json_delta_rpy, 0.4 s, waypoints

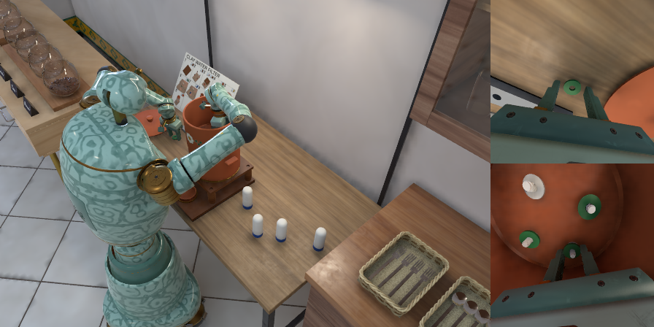R 486 -29 278, 6 -11 -99, 85 52 0, 31. L 462 381 13, 11 3 -99, -26 97 0, 46. Base. Camera -256 -1067 1429, 44 54 -72, 77 -64 -1

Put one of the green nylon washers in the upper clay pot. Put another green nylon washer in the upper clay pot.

{"right": {"position": {"x": 0.9, "y": 0.2, "z": -2.7}, "rotation": {"roll": 0.2, "pitch": 0.2, "yaw": 0.0}, "grip": 0.22}, "left": {"position": {"x": -0.4, "y": -0.1, "z": 0.1}, "rotation": {"roll": 0.0, "pitch": -0.1, "yaw": 0.0}}, "base": {"forward": 0.1, "left": 0.1, "turn_left": 0.0}}
